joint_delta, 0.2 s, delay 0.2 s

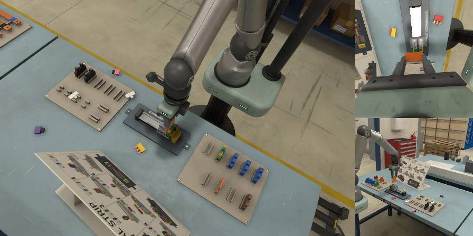R joints 41 14 34 119 -9 50 -93, 445 -77 154, 1 1 -100, -100 0 -1, 43. Torso joints 474. Base. Camera 816 75 840, -48 -17 -86, -51 85 12

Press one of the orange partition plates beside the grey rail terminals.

R543519469515487468438490
